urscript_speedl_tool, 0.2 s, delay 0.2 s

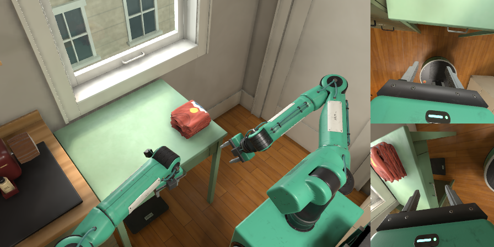R 196 1046 775, -48 83 29, 54 54 -65, 68. L -64 968 557, -4 99 10, 83 -2 56, 71. Base. Camera 1912, 0 74 67, 100 -1 0

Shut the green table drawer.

speedl(in_tool([0.003, 0.002, 0.001, 0.00, 0.00, 0.00]), a=5) # right
rq_move(91) # right
speedl(in_tool([0.000, 0.000, 0.000, 0.00, 0.00, 0.00]), a=5) # left
rq_move(91) # left
set_base([0.000, 0.000, 0.00])
